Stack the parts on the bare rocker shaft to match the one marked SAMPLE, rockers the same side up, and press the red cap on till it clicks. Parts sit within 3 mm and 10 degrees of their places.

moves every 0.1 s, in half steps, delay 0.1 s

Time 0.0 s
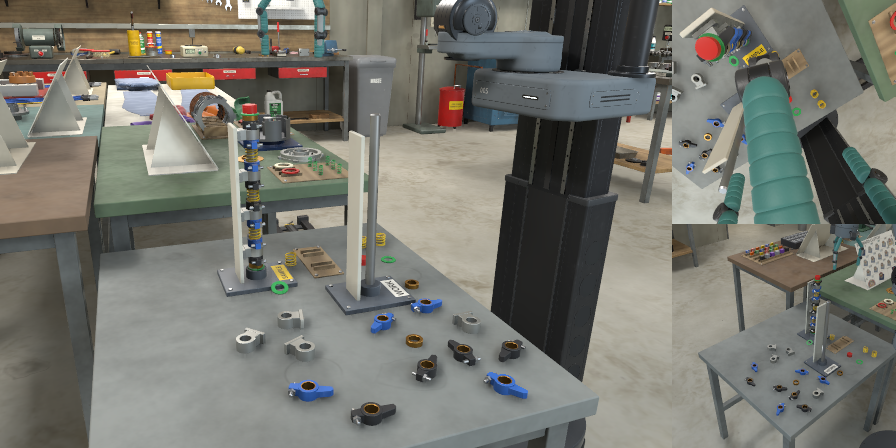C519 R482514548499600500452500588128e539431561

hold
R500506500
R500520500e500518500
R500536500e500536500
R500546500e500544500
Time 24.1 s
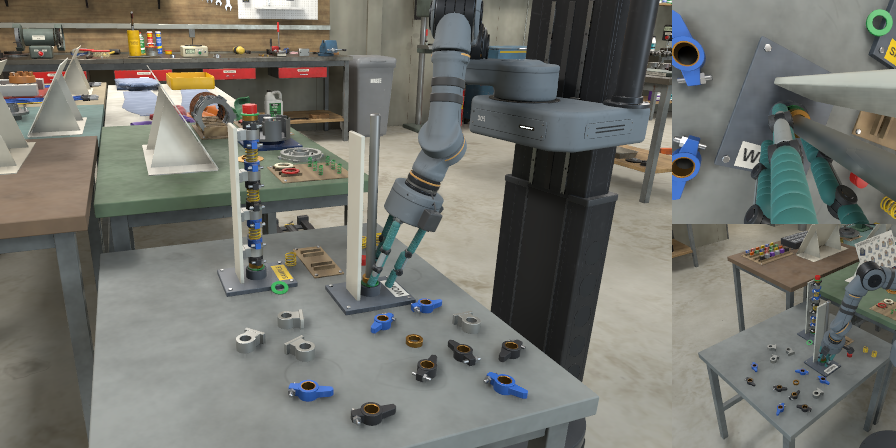C519 R522619511464593502407464505035e555495531

hold
hold
R506496499499500498500
R529484501500500491500
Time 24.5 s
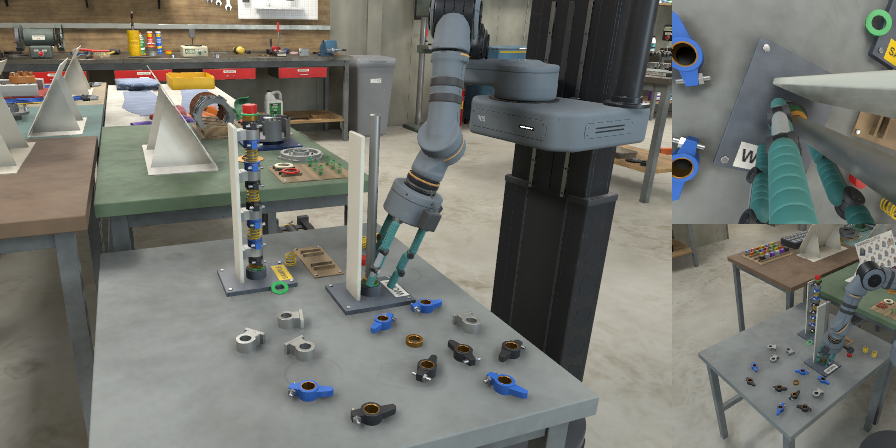C519 R522618511464593502407464505047e555495531

R550472500500502485500
R554470490498504486500
R551472471500504489540
R539472435502506495540
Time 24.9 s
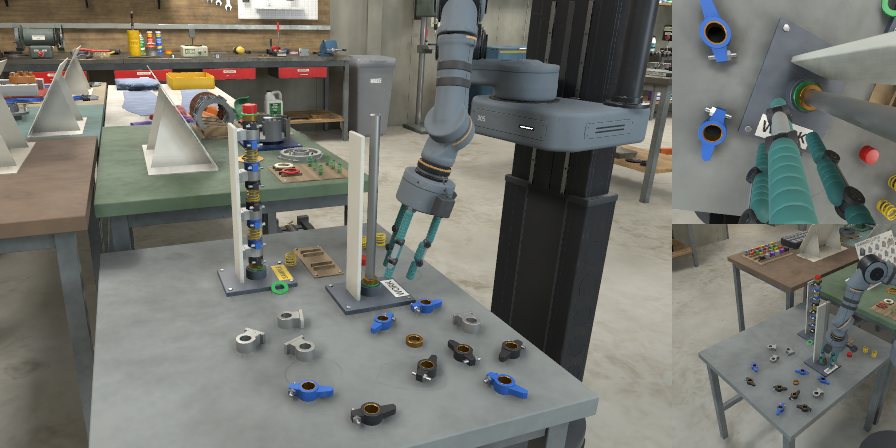C519 R532613509473596501404473507047e556488530

R527470401502506495540
R527470381500498485536
R532474382500488476500
R543494388499474472500e484494418
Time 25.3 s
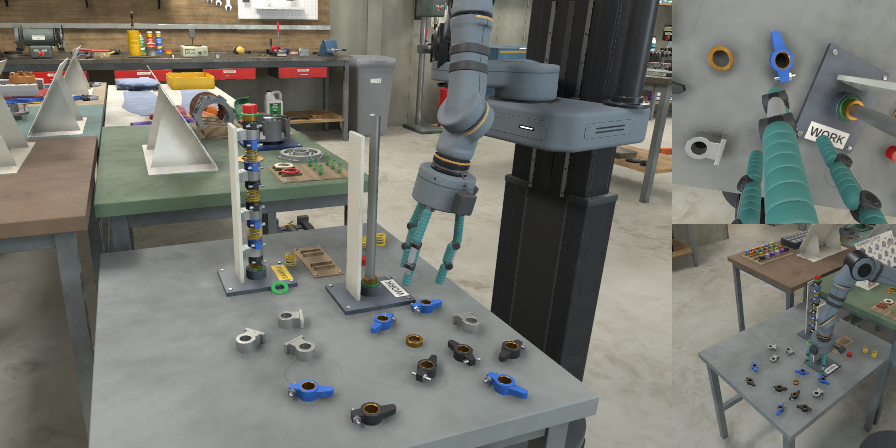C519 R539606487482598502402482507076e557481514

R551516395501462471500e491524428
R550530413503456471500
R546536426504452470500
R536532441503456472500
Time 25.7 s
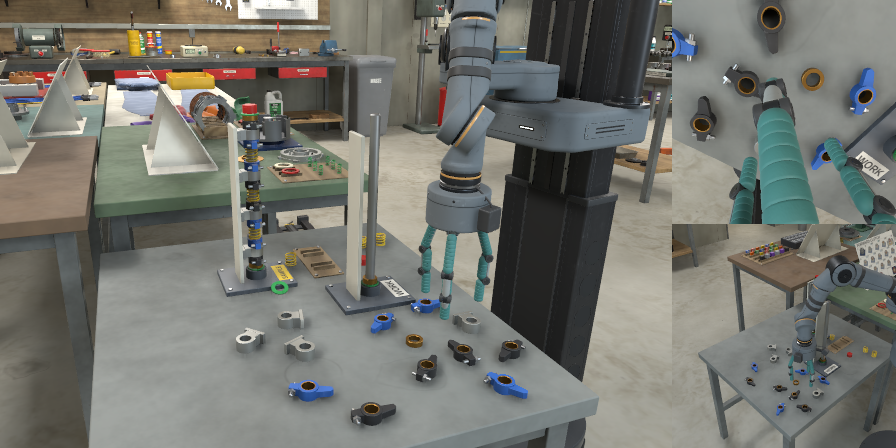C519 R550610466503600503402504478091e554485497

R525522457503464477500
R512512477503478486500
hold
hold
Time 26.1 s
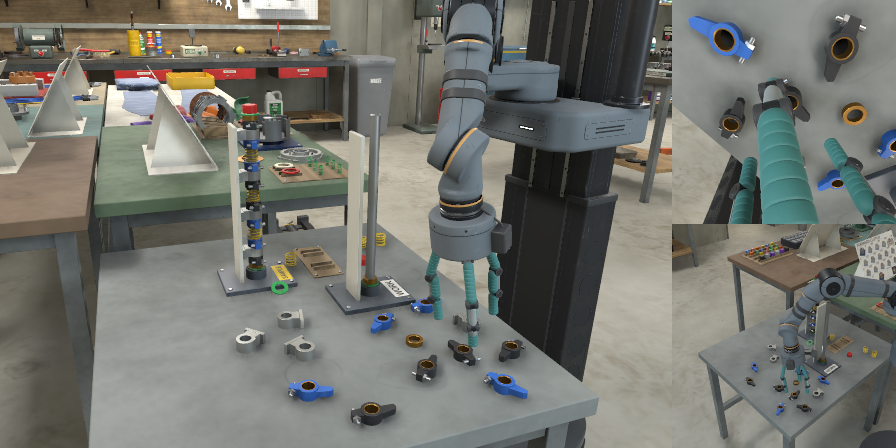C519 R554614458516598508411518457091e552496489

hold
R504508498
R507518497
R509528496
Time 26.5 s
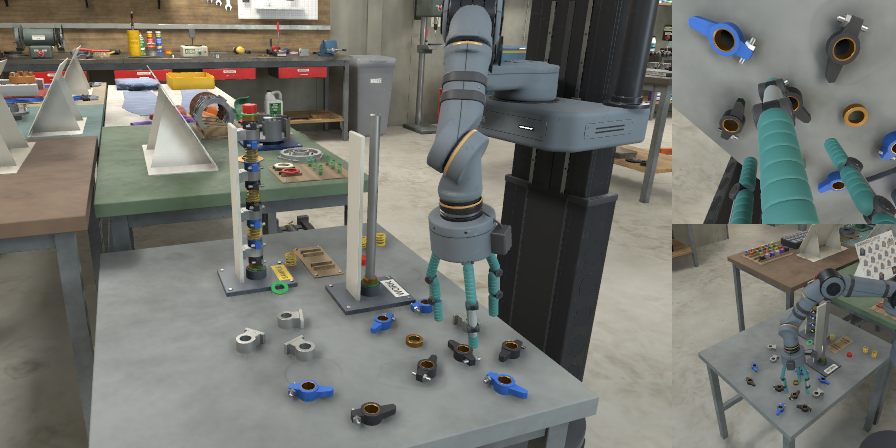C519 R555615458516598508411518458091e552496489

R508532499
R504534500
R503532501
R503524501
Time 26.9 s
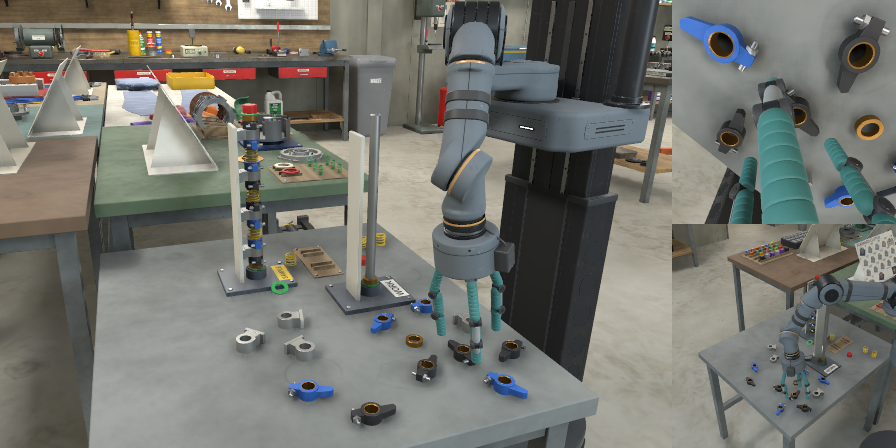C519 R556622458516598508411518458091e553502487

R503514501
R501506502
R500502500
hold
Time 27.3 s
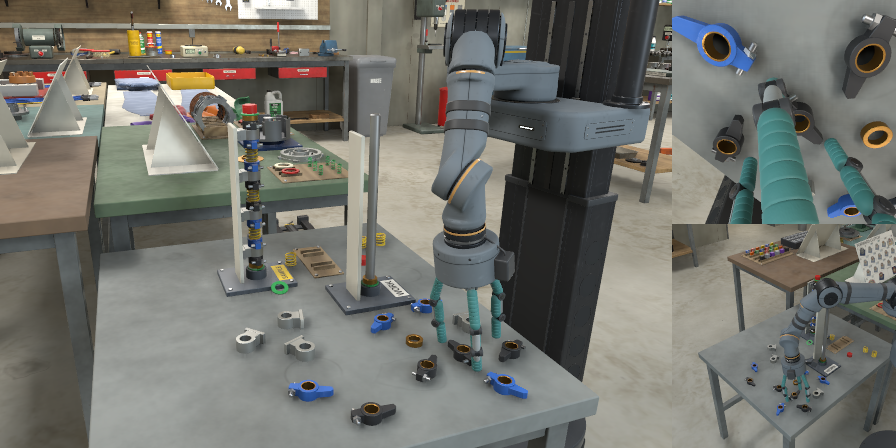C519 R557625458516598508411517458091e553505486

R500500500500500500485
hold
hold
hold
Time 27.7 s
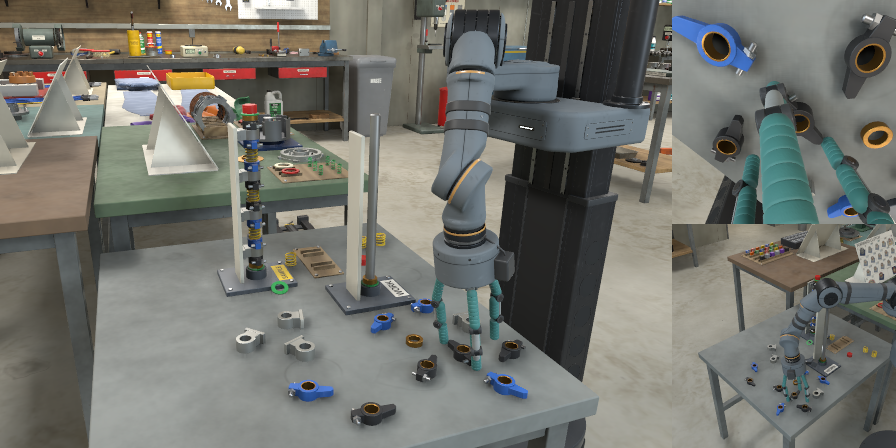C519 R557625458516598508411517458079e553505486

R500496500500500500493
R500482500
R500470500
R500476500
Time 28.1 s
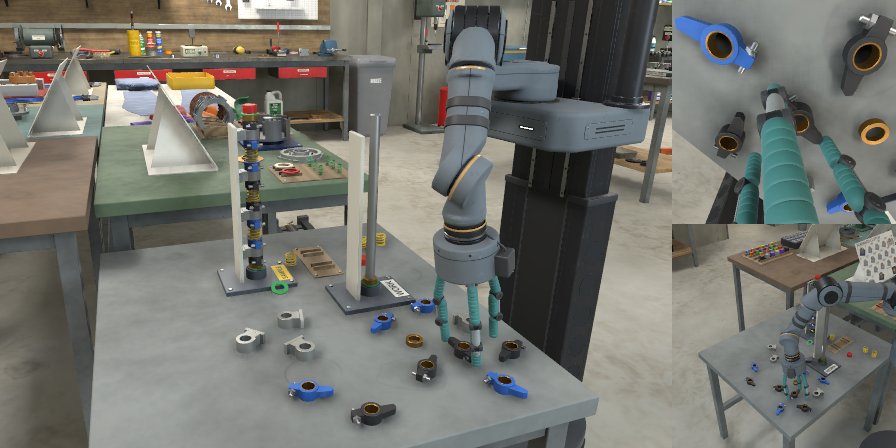C519 R557622458516598507411517458077e553503487

R500492500500500500504
hold
hold
hold
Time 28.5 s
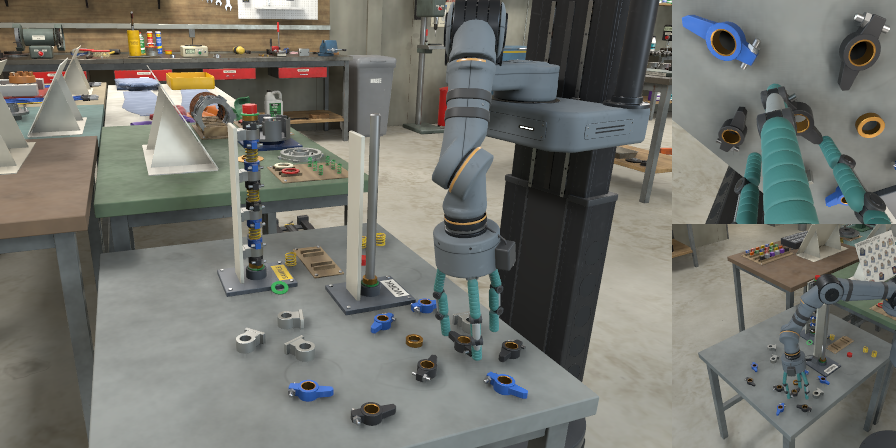C519 R557621458516598508411517458077e553501487

R500498500
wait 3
B500499500
B500498500
B499496500
B499495500
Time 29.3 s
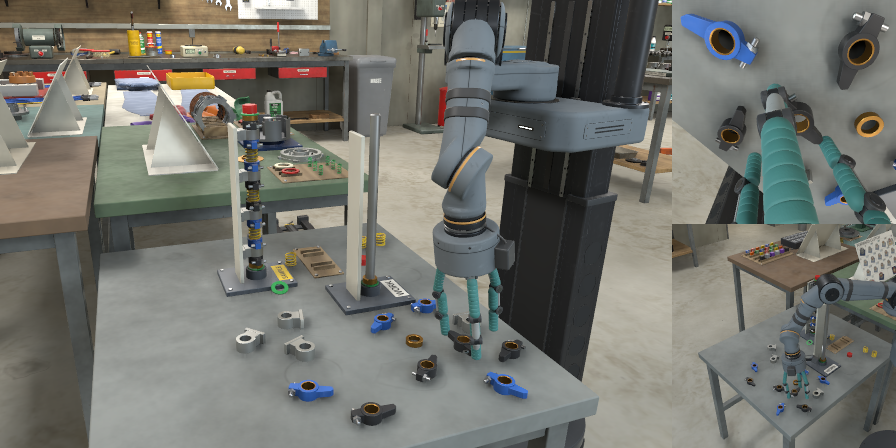C519 R557621459516598508411517458077e553501488

B499493500
B499492500
B499491500
B498491500
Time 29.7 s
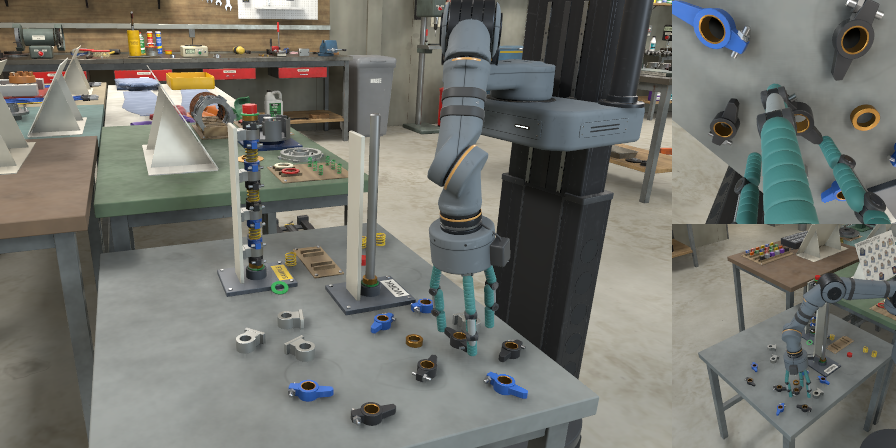C519 R555621462516598508411517458077e552501490

B498490500
B499490500
B498490500
B498491500
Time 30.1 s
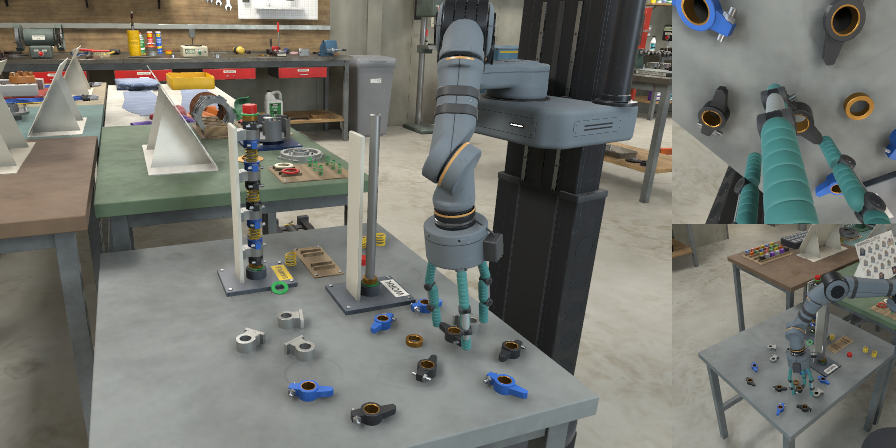C519 R554620466516598507411517458077e551501494

B499492500
B499493500
B499493500
B499494500
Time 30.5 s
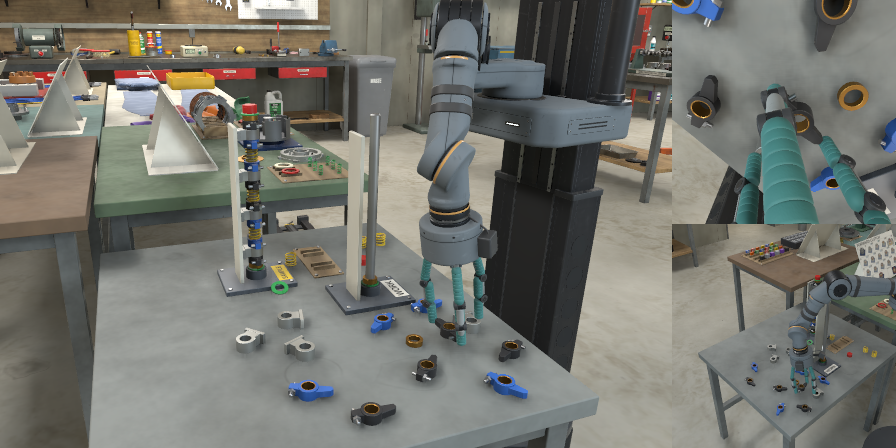C519 R553621469516598507411517458077e550501498

B499496500
hold
B500499500
B500498500
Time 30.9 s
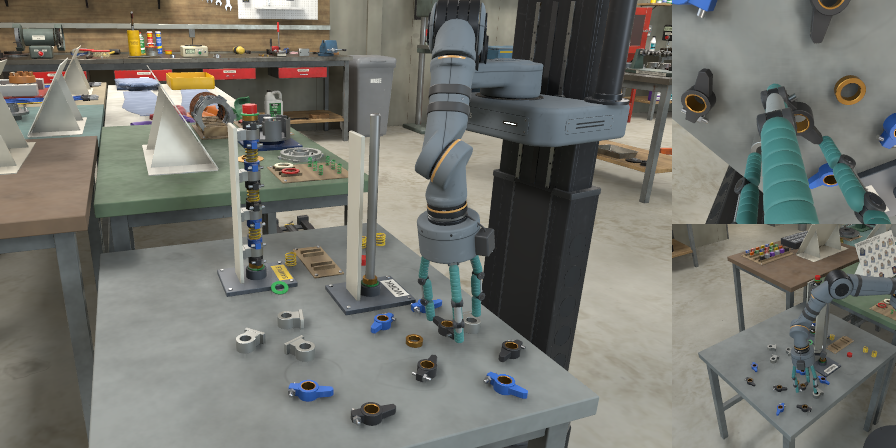C519 R552620471516598507411517458077e549501500

B499495500
B499493500
B499492500
B498493500
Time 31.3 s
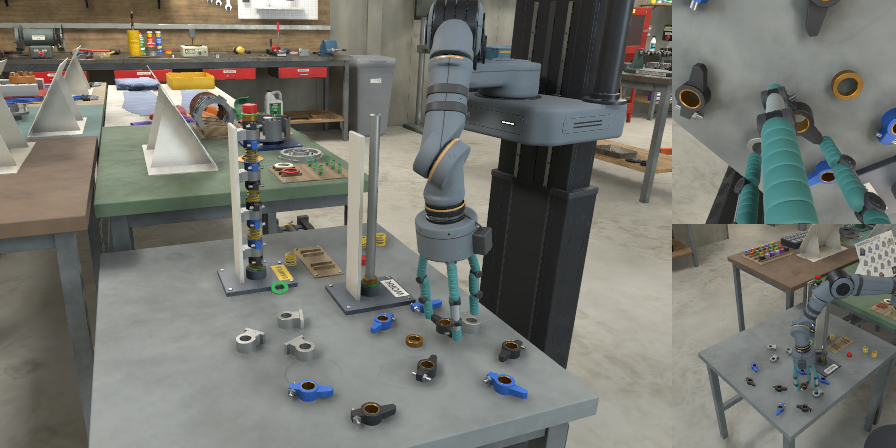C519 R552620473516598507411517458077e548501502

B499495500
hold
hold
hold
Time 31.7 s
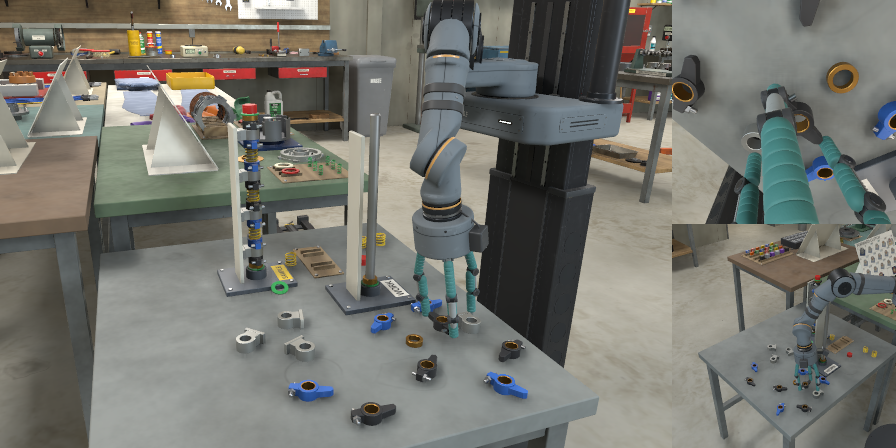C519 R551620475516598507411517458077e548501504

hold
hold
R507480525499530503500
R513460555498564505500
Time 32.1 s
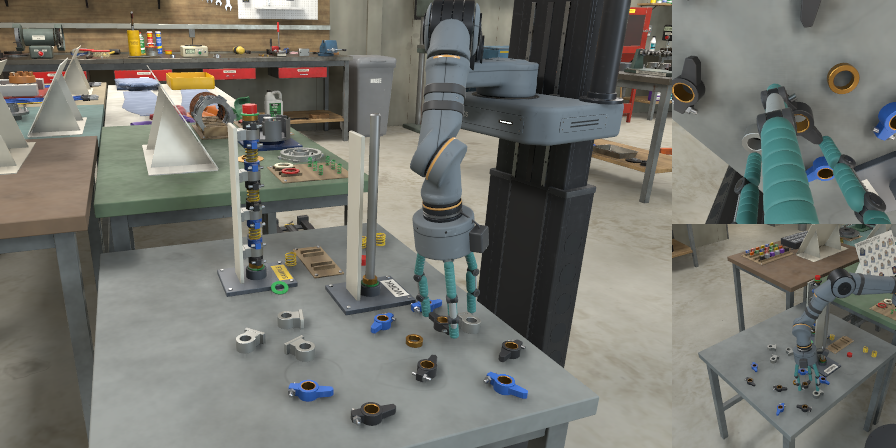C519 R551620475516599507410517460077e548501504

R517446580499584503500
R521442593500590496500
R517438599499584483500
R510432604495572474500
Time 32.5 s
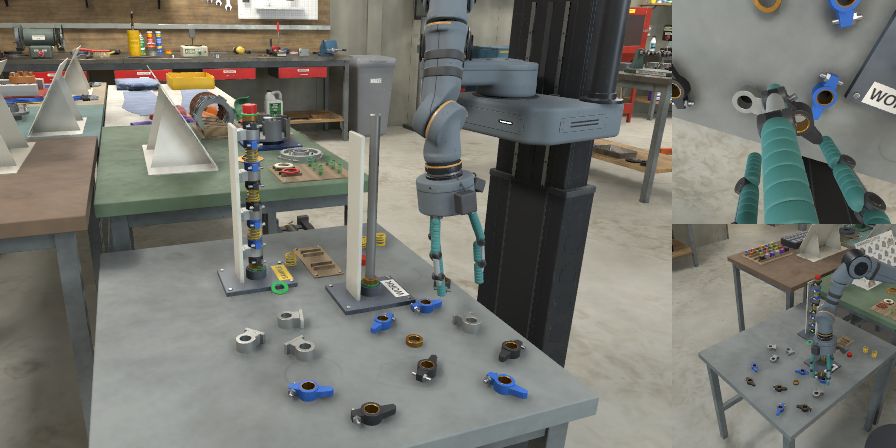C519 R555608493516599495404517522077e548484518

R504422601489554470500
R498412592484536468500
R490402578484520468500
R480392565485506470500
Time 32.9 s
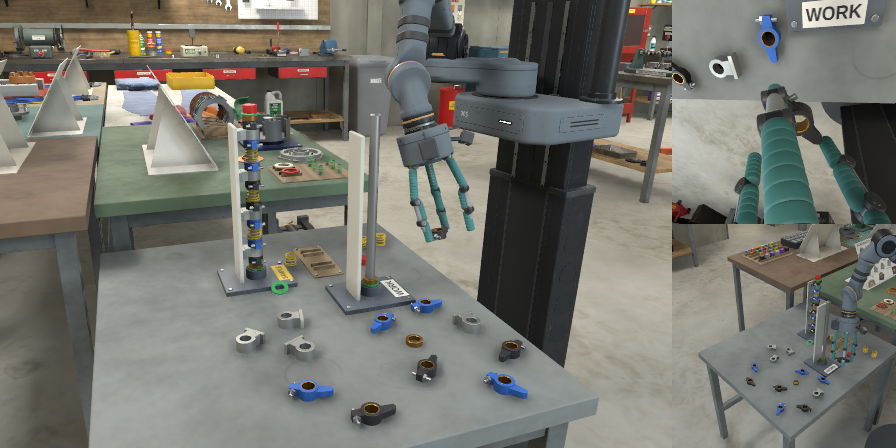C519 R554590515531592477424539552077e542471551

R472382551488492477500
R467376538492480486500
R461374526497470493500
R455374513501460497500
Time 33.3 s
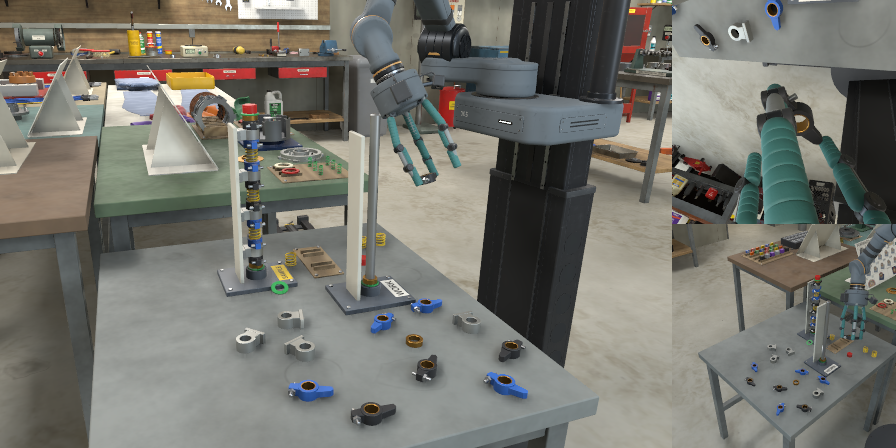C519 R548564526545585472427553543077e538457574

R448378501506446504500
R441382490507438512500
R436394473504432520500
R433410461502426525500
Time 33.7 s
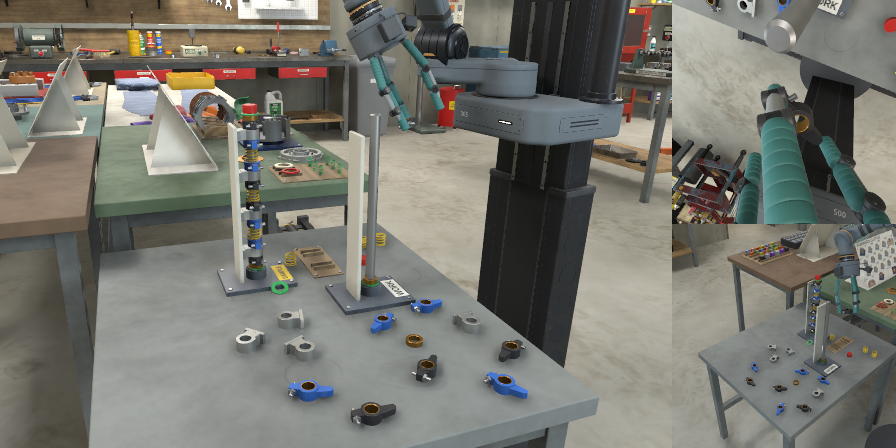C519 R536537525546588493412547511077e538450574

R434440452499430529500
R438472446496438530500
R446498451492450527500
R456512458492464523500
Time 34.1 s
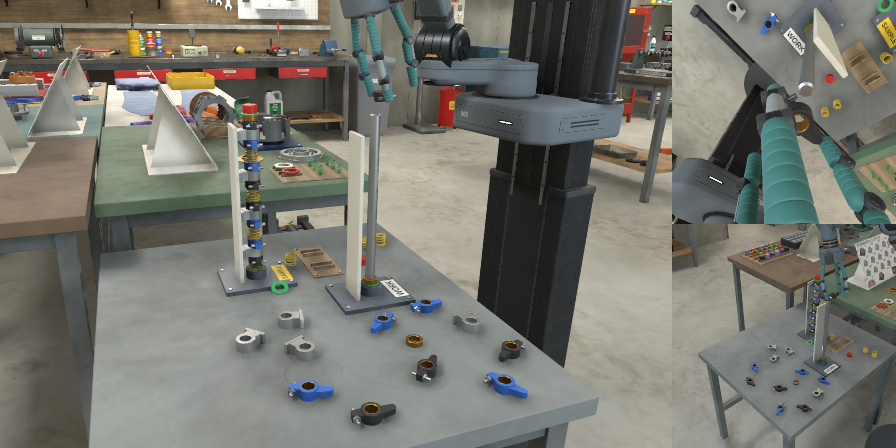C519 R523526515525596509410527466077e538452559

R471512473494478516500
hold
hold
hold
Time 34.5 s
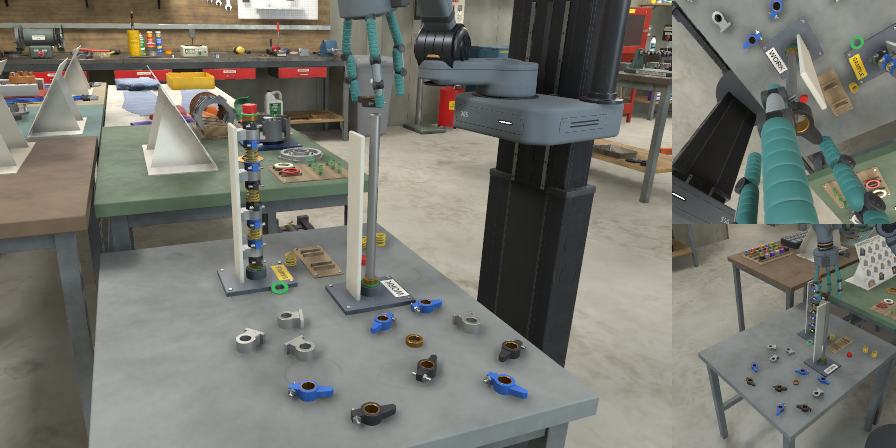C519 R518528511515598509413518453077e538453554

hold
hold
R507506510
R514512518500502500500
R514512518
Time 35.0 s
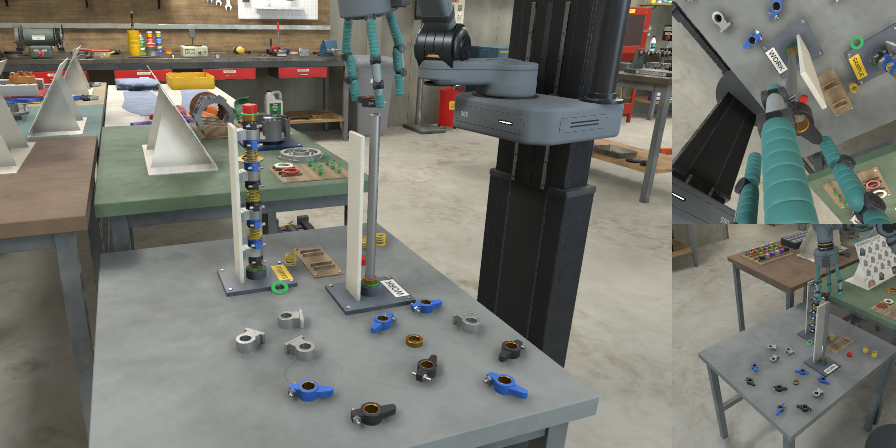C519 R519529511515598509413518453077e539453555

R509510511
R504510505
R501514502
R500522500
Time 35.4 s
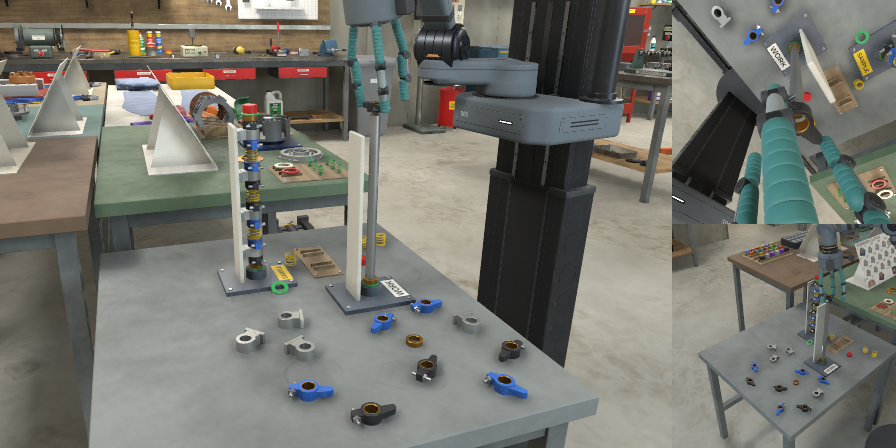C519 R521532514515598508413517454077e540452558

R500528500498500501500
R501532502495500509500
R501534502491500519500
R501536502486500528500
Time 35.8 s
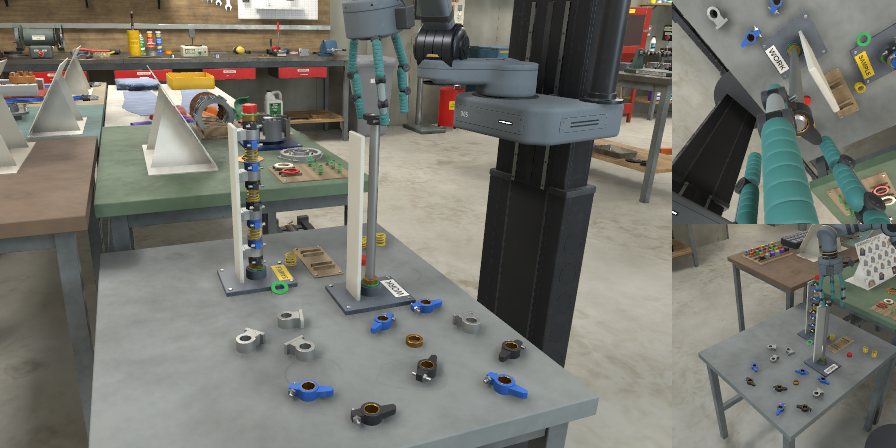C519 R521538514513599507413515454077e540452559

R501540502483500531500
R501548502483500531500
R499556503484500529500
R500566504486500528500
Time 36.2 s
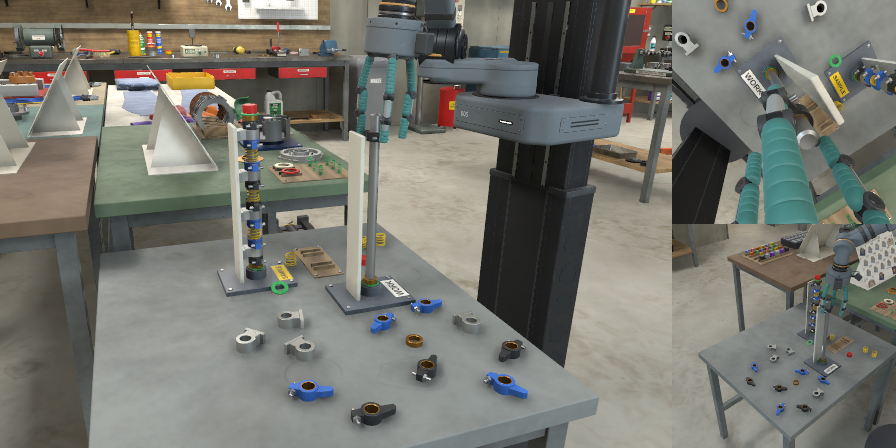C519 R521548514489599495412488454076e549449567

R500576504487500525500e524524500
R504598505493500514500e511548476
R504616505
R504628505
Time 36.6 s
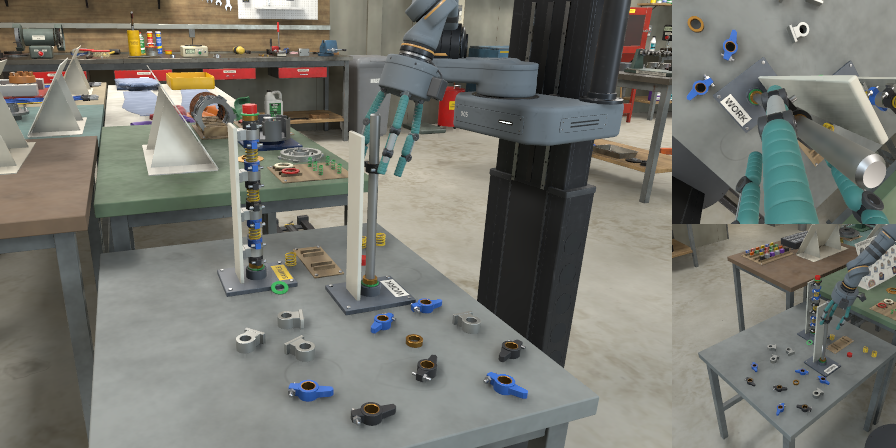C519 R521565514471594484416467456074e553455566

R504628505
R504624505
R504622505
R504612505
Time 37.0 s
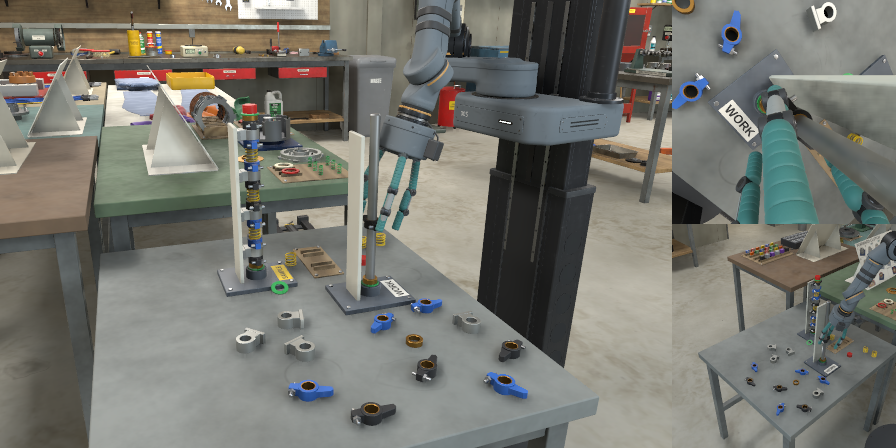C519 R521593514471595486416468456074e552474556

R504596505
R504572505
R504548505
R502524506500500500500
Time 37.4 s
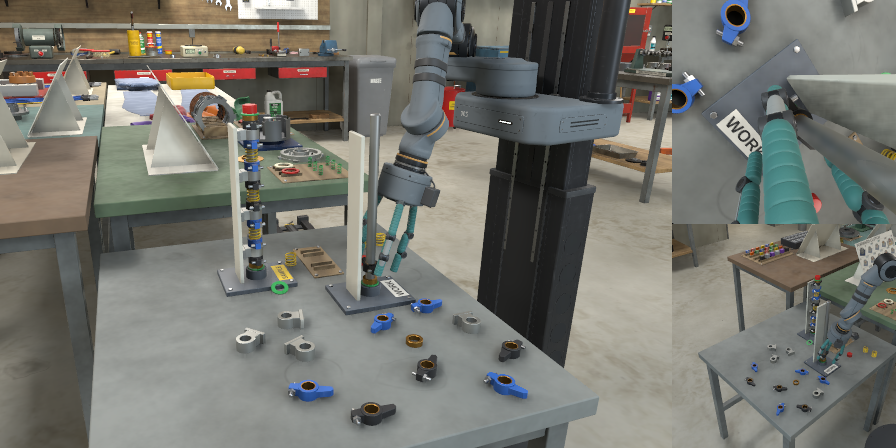C519 R521614514472595485416468456075e551493553

R502508506
hold
hold
R501504508502484499500
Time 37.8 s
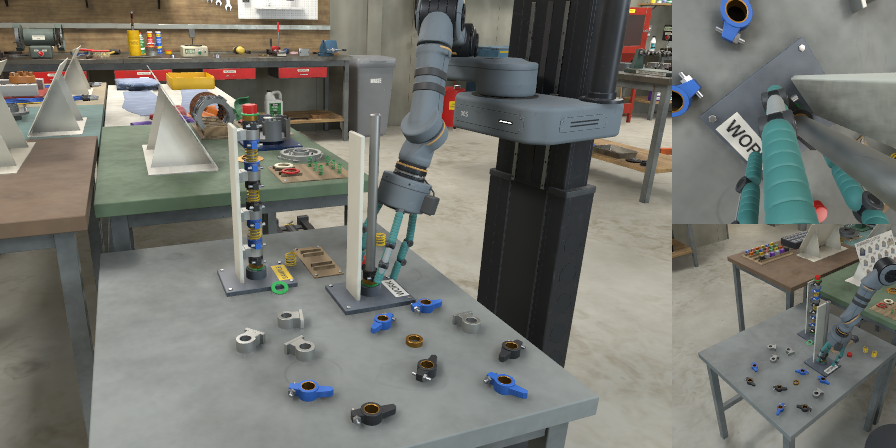C519 R521617514471595485416468457075e552496553

R500504509502470499521
R501504508502476499500
hold
hold
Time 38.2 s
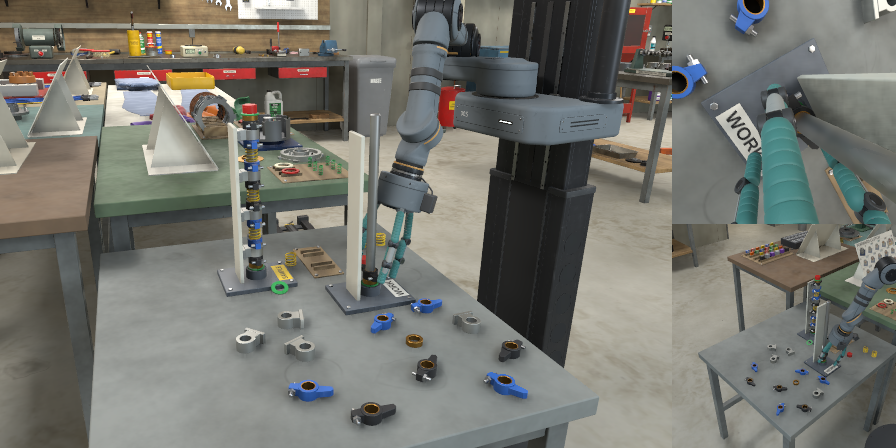C519 R522617515474595481423468445080e551496556

hold
hold
R501496502
R508474508503500497500
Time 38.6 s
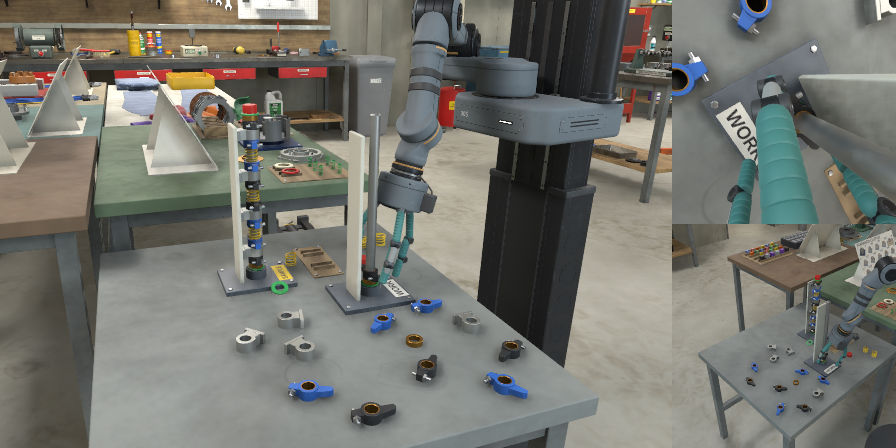C519 R521617515474595481423468444096e550496555

R516456517506500493500
R530464529508504488500
R542482532511510484460
R540494498507532491460
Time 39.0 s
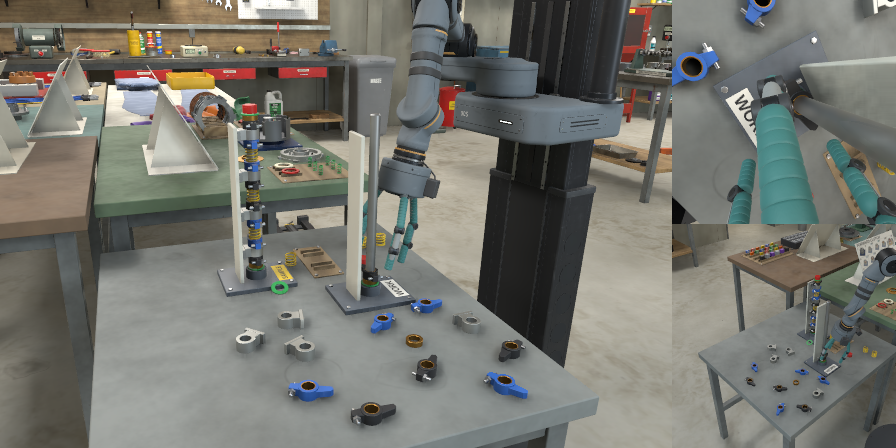C519 R525610519479596484421474444096e549486555

R534502457502556499460
R542506432501576502465
R553508421501588497500
R561510419500592491500
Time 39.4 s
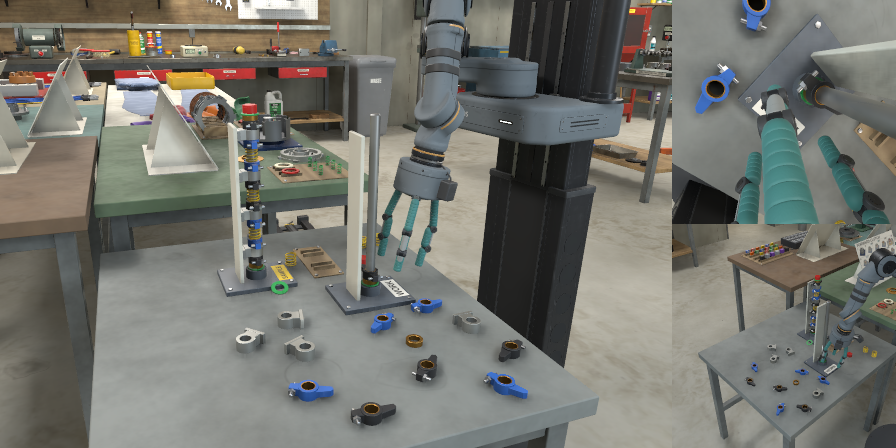C519 R534610512479598494405478478071e554486543

R563510418499592487500e515540435
R563508418494590487500
R559508420491588489500
R555508422489584490500
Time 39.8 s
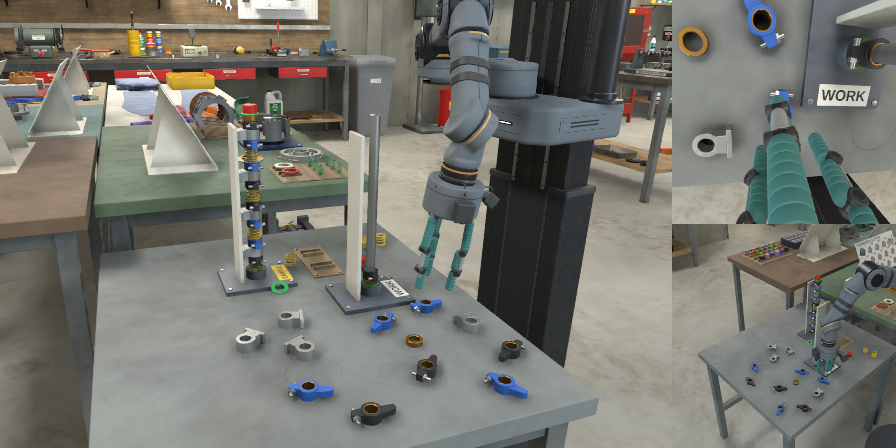C519 R548612494488599507413486547053e558494527

R552508428487578490500
R540506441486564493500
R529504457489548496500
R514500477492526497500
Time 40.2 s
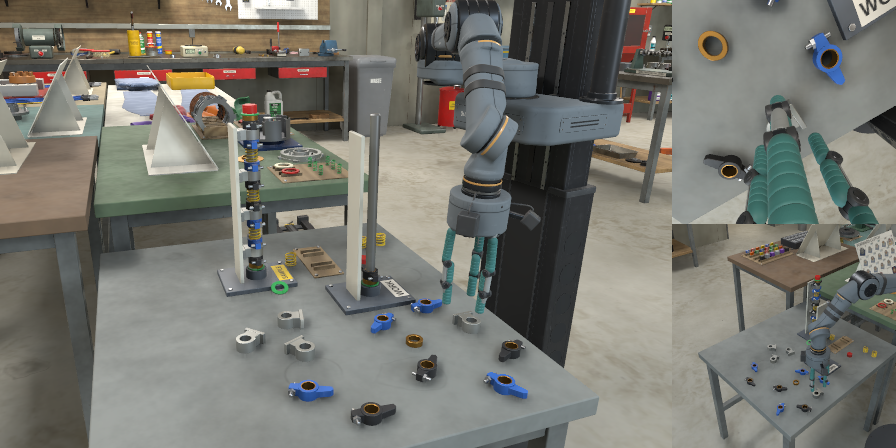C519 R560614478499600503453496588053e560501520

R503500492
hold
hold
R504510498
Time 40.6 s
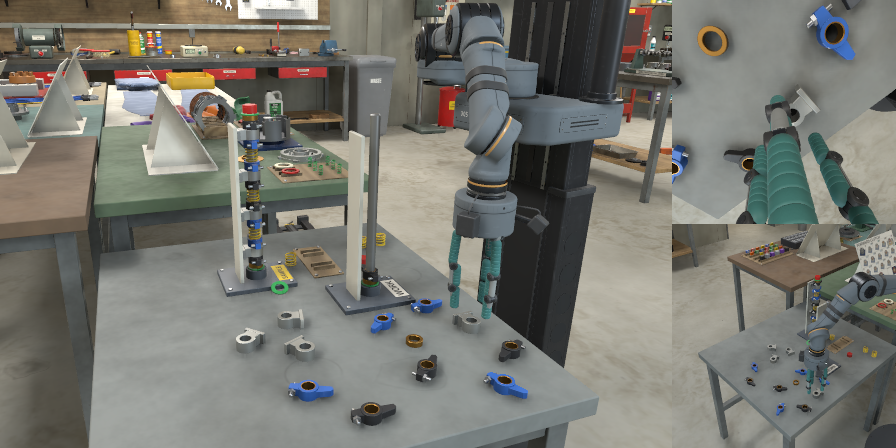C519 R562614475500600500464500593053e561502520

R507520497
R508528499
R506532499
R504534498
